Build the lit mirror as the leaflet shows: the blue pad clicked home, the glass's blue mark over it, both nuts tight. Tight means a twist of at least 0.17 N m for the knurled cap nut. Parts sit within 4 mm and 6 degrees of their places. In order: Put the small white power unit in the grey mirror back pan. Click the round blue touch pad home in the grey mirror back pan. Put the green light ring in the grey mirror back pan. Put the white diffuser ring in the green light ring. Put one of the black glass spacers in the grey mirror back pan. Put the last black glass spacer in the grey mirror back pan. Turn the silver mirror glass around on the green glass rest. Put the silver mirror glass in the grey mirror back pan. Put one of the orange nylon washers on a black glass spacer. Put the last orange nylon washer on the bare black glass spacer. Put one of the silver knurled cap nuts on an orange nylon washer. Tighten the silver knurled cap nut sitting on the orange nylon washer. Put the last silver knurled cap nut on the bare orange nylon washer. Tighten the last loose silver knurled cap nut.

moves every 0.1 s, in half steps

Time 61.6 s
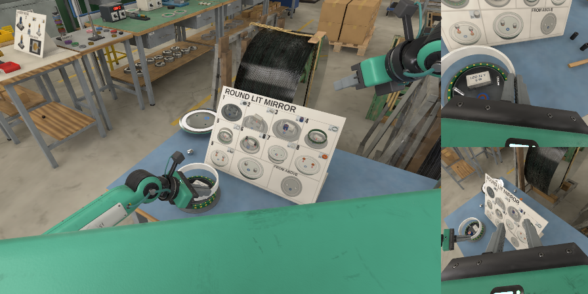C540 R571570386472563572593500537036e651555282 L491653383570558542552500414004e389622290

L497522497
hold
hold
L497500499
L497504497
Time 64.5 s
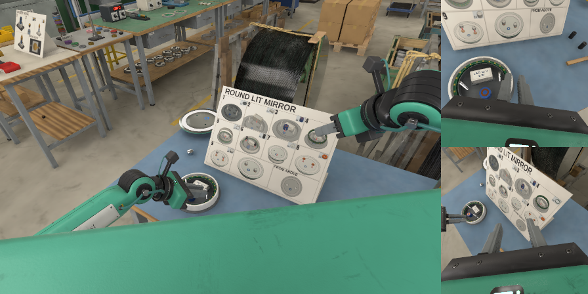C540 R562595372471572563591500542046e651557280 L486647380569558542552500415013e385621288

R482598451492494497500 L421446452497496503500
R495598456495494498500 L407470441497496503500
R509598461499494498500 L404482438497496503500
R525596469504494500500 L402492439497496503500
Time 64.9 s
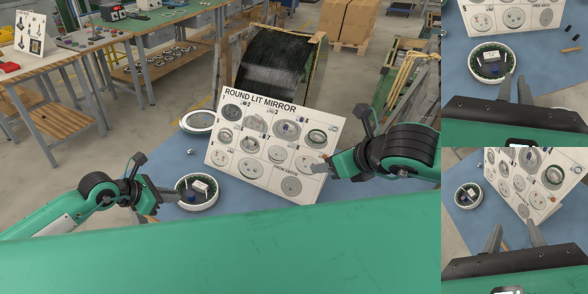C540 R562616364469573561589500546046e652558276 L467641369566561544555500416013e369616278

R538594476508494503500 L402496439497496503500
R548592485510494507500 L401502437497496503500
R548586489510494507500 L406502442497496503500
R534562493509496505500 L433502458497496503500
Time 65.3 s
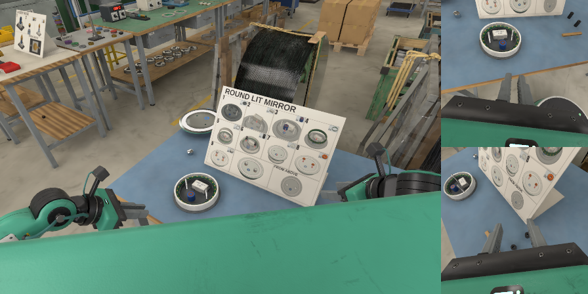C540 R571635361464568564587500549046e653555271 L448641357563564545558500418013e354607262

R518536496 L461500476
R509524500503500501500 L477500484
R507522501 L478500486
R506522499503498501500e499526492 L477500484499500503500
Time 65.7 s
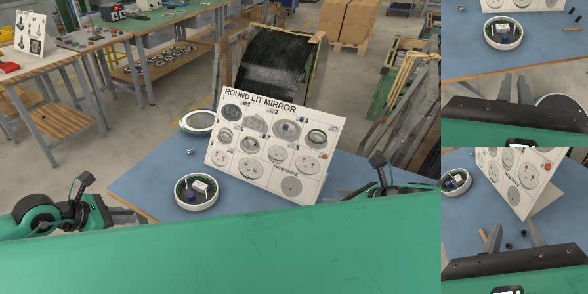C540 R574640361463566565587500550046e653556271 L442642354562564545558500419013e349602257

R508520499e499534483 L477500484
R512524497503500501500e499538478 L477498484498498501500
R513524499503500501500e498536481 L477498484
R510542502503498501500e492556482 L472498482
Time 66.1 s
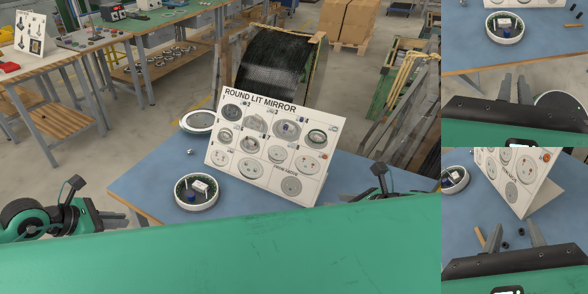C540 R576645362462565566586500551046e653563267 L438642351561565544559500419013e346599254

R509570511505498502500e483590477 L461500476501498502500
R507580515e478600479 L466502478499498503500
R499566513e477582488 L483500488
R496538511e483550497
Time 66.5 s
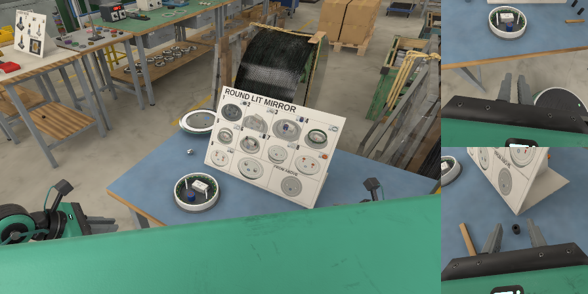C540 R576660364460563567586500551046e649580263 L433642348560566545560500420013e343594249

R495516504e491524500
Re498506501
hold
hold
R501498497
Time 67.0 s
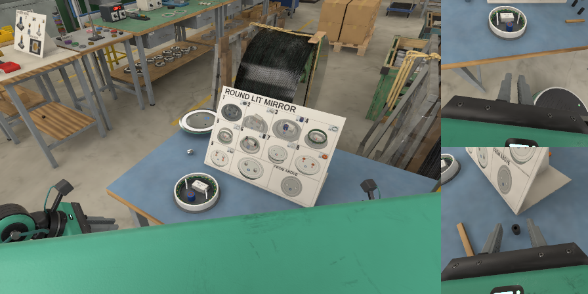C540 R576661365460563567586500551046e648583263 L432642348560566545560500420013e343594249

hold
L501500497
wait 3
R497500499
R496504502
R496508502
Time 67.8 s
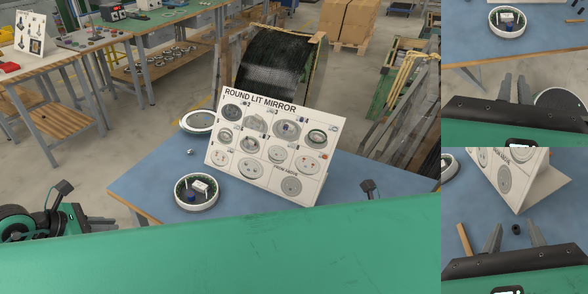C540 R576661365460563567586500551046e648584263 L433642348560566545560500420013e343594249

R496510502
R496510500
R494508501e492520497
R495508502e491522495
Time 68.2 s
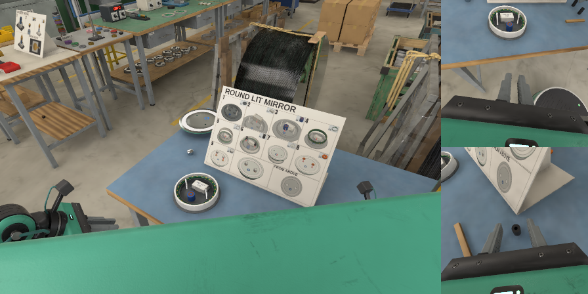C540 R575664366460563567586500551046e647587263 L433642348560566545560500420013e343594249

R496508502
R496508502
R498510501
R499510503
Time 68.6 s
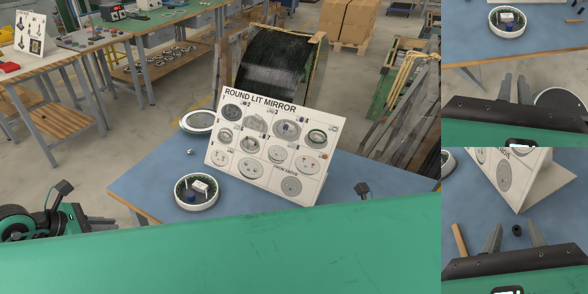C540 R574666367460563567586500551046e645590263 L433642348560566545560500420013e343594249

R498506501
hold
hold
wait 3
R502498499
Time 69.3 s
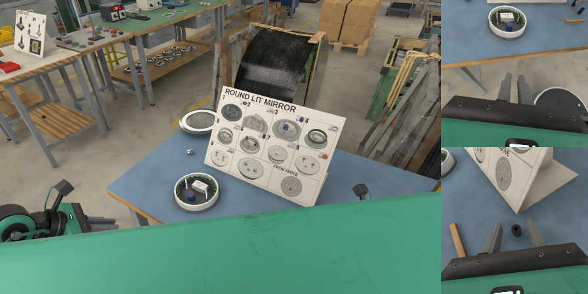C540 R574667367460563567586500551046e645590263 L433642348560566545560500420013e343594249

R504498500
hold
hold
hold
R499498498501500502460
